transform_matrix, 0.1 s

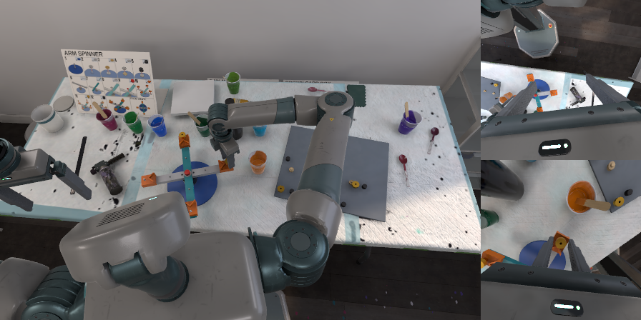R 534 -131 129, 0 0 -100, -93 -36 0, 38. L 303 276 485, 0 0 -100, 0 100 0, 128. Base. Camera -55 -139 1098, 51 -3 -86, -18 -98 -7
right matrix: 0.362 -0.932 -0.005 0.534 -0.932 -0.362 0.000 -0.131 -0.001 0.004 -1.000 0.129; gripper: 0.038
left matrix: -1.000 0.000 -0.002 0.303 0.000 1.000 0.000 0.276 0.002 0.000 -1.000 0.485; gripper: 0.128
base: 0.000 0.000 0.000

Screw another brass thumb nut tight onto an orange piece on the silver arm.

right matrix: 0.859 -0.512 -0.005 0.534 -0.512 -0.859 -0.004 -0.131 -0.002 0.005 -1.000 0.130
left matrix: -1.000 0.000 -0.001 0.303 0.000 1.000 0.000 0.276 0.001 0.000 -1.000 0.485
